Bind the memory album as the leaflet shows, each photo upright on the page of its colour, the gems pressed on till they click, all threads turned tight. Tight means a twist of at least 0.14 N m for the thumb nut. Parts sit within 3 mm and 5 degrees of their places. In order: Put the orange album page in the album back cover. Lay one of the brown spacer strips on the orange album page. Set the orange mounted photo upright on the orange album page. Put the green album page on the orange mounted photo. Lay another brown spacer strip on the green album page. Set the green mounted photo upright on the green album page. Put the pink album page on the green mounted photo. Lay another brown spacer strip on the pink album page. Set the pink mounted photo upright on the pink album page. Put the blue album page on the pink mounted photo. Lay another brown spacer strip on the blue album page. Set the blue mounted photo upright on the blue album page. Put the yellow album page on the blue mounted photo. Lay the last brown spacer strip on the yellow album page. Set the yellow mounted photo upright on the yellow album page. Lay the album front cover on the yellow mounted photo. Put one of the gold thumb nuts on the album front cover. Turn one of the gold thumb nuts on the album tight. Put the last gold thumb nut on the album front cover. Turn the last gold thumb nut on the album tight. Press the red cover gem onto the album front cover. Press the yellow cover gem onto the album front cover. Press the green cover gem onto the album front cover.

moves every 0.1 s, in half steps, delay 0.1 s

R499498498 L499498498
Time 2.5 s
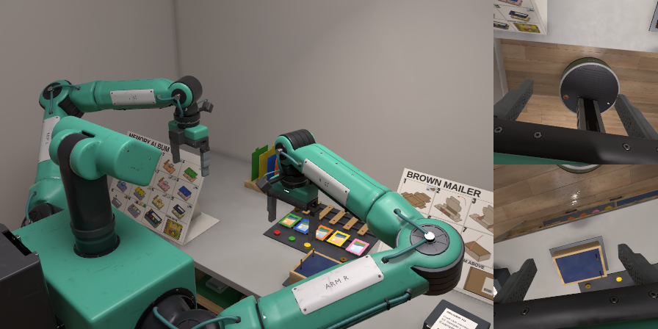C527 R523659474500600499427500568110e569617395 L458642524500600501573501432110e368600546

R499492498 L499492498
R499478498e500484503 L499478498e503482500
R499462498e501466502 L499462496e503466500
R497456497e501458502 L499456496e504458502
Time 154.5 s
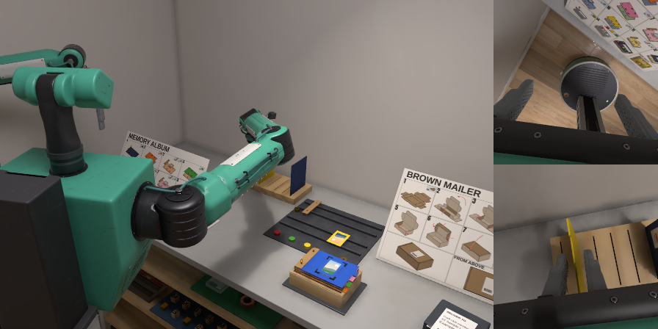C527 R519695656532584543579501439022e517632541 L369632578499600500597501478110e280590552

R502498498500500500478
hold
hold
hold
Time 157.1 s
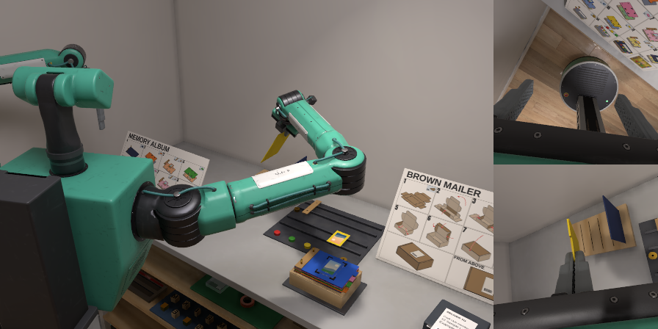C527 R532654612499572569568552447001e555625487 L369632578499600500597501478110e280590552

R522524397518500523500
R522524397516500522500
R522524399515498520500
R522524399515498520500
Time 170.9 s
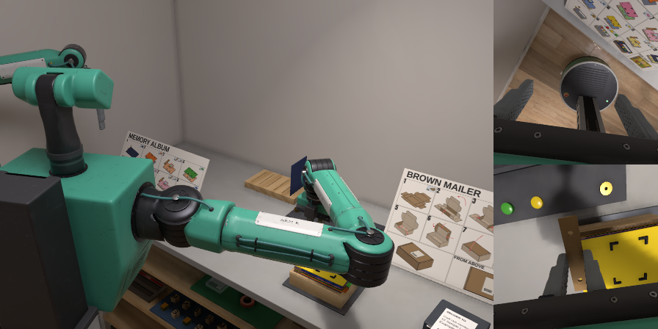C527 R546699519500600500579500439021e554645427 L369632578499600500597501478110e280590552

R494518448
R496516474
R498510490
R498504498
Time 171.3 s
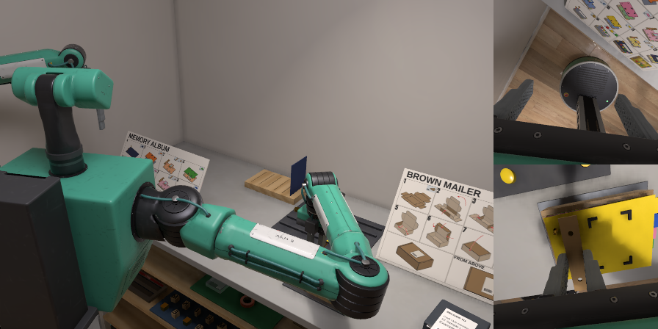C527 R545703508499600499579500439021e549651416 L369632578499600500597501478110e280590552

hold
hold
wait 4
R496498501
R490498504
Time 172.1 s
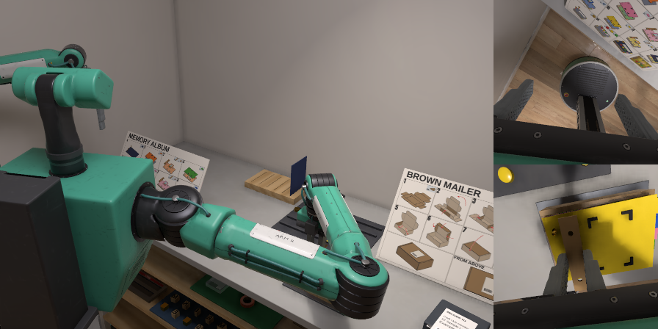C527 R545704508499600499579500439021e549651416 L369632578499600500597501478110e280590552

R483500509502498500500
R480502513502496502500
R482502511
R485504508500498500500
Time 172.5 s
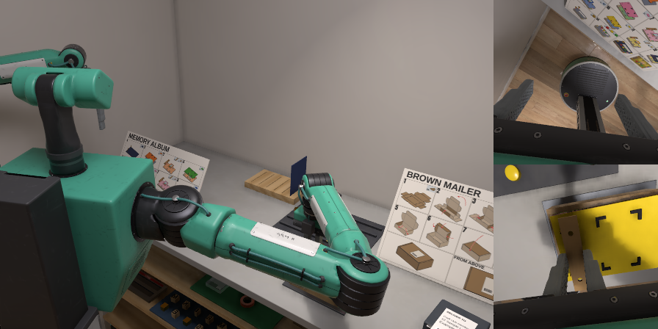C527 R543704510499600500580501440021e550650417 L369632578499600500597501478110e280590552

R490506504
R496508501
R498508498
R498506498
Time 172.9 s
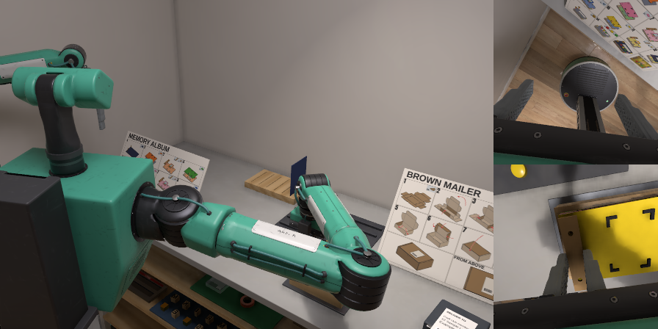C527 R541706511499600499580501441021e551649419 L369632578499600500597501478110e280590552

R500506498
R500504500
hold
hold
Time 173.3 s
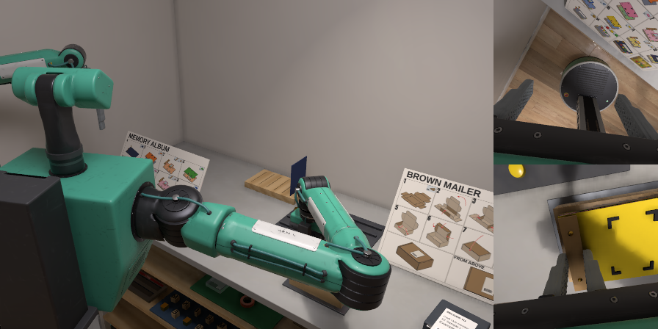C527 R541707511499600499580501440021e551648419 L369632578499600500597501478110e280590552

hold
hold
R498498498
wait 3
R498498498500502500500
R498500498
R498502498500502500500
R498504498
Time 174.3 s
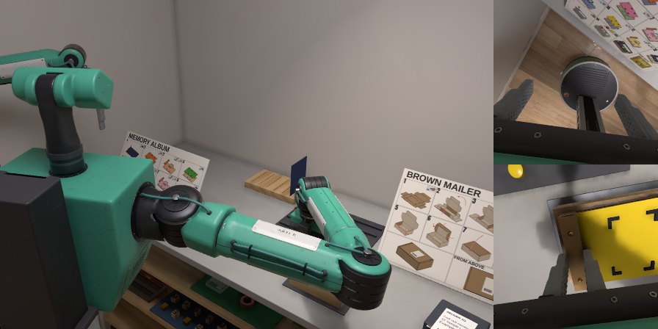C527 R541707511499600499580501440021e551648419 L369632578499600500597501478110e280590552

R498506498
R498504498
R498502498
hold
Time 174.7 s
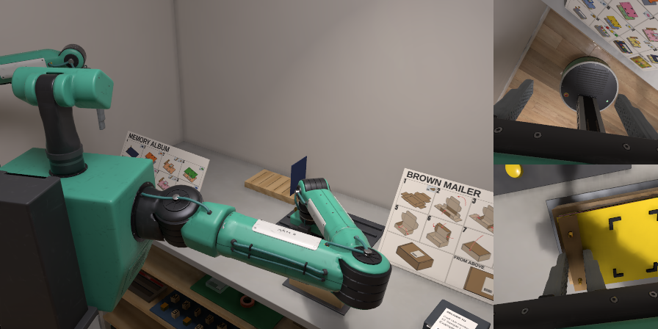C527 R541709511499600499580501439021e551648419 L369632578499600500597501478110e280590552

hold
hold
R500498498500500500510
hold
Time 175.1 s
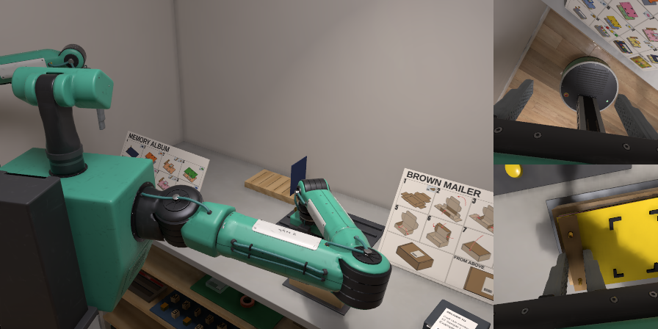C527 R541709511499600499580501439021e551648419 L369632578499600500597501478110e280590552

hold
hold
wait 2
R498488500e501506504
R501478504500500500535
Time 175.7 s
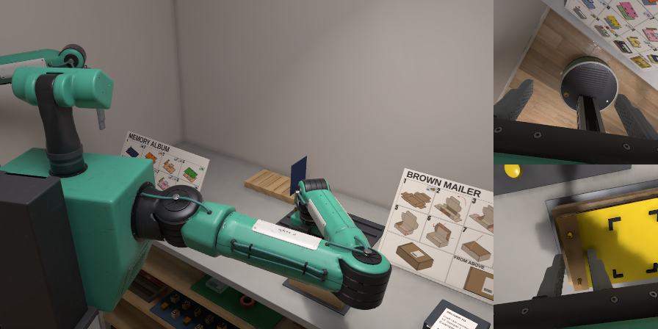C527 R541709511499600499580501439031e551648419 L369632578499600500597501478110e280590552

R513468516
R527466532
R543472552
R553484567
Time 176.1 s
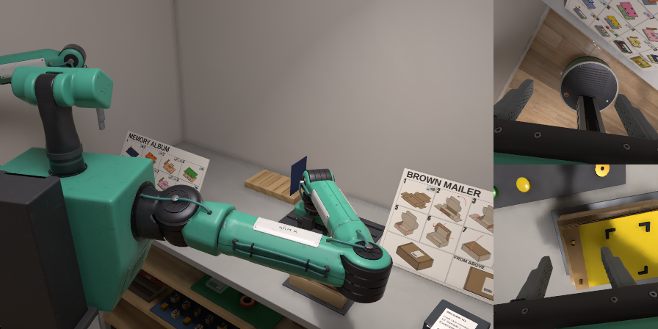C527 R545703516498600499580501439066e553647423 L369632578499600500597501478110e280590552

R558498574
R559506576502500498500
R558514574
R556520574
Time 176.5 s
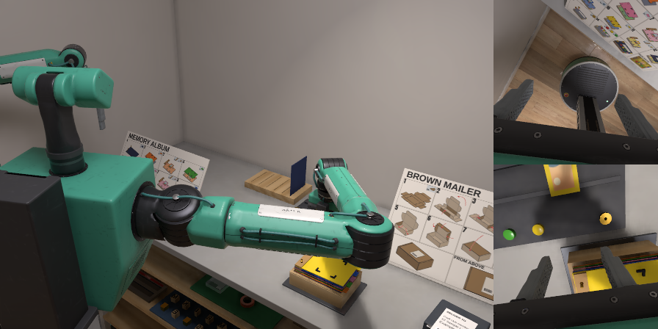C527 R558703533499600499580500439066e558640438 L369632578499600500597501477110e280590552

R554530572
R552534571502502498500e504470588
R544538560e502480577
R536536547e498488567
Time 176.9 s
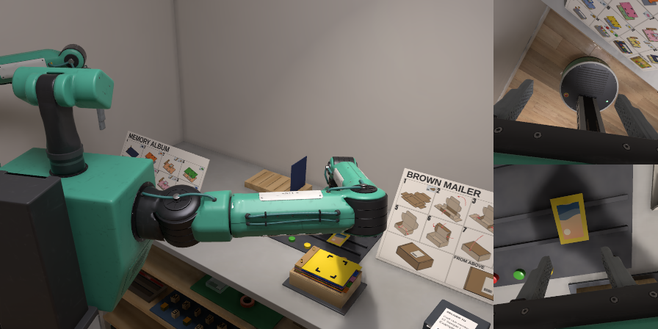C527 R569710548499600499579500439066e560634456 L369632578499600500597501478110e280590552

R520534525
R508520511
R500508502
hold
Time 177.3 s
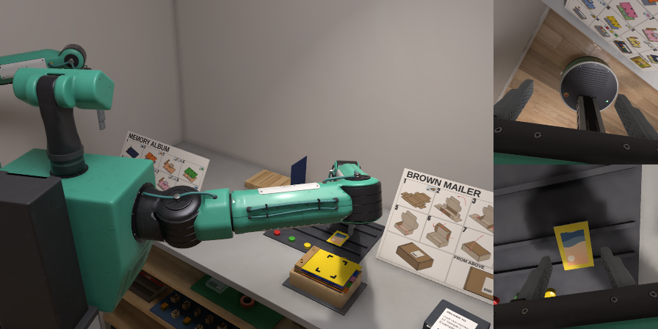C527 R573717554499600500579500439066e559632466 L369632578499600500597501478110e280590552

hold
hold
R498508498502500500496
R498518498
R498528498
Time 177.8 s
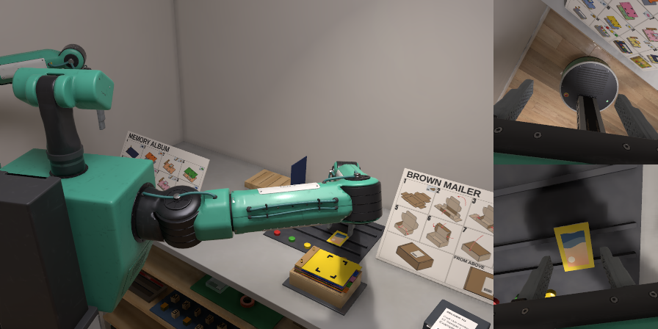C527 R573718554500600500579500439062e559633466 L369632578499600500597501478110e280590552

R496530499e502518512
R496526499
R498514498500500498500
R498504500
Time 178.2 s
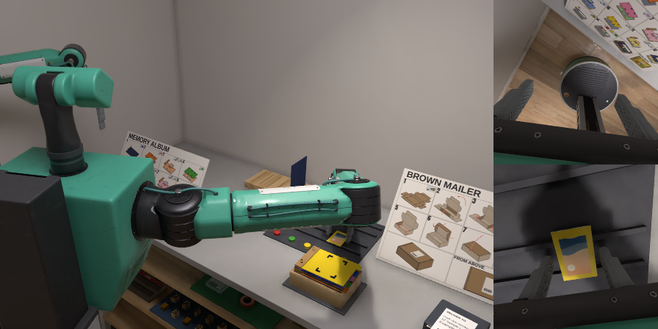C527 R573724554500600500579500439062e559635467 L369632578499600500597501478110e280590552

R498498498
hold
R498496498500500500479
hold
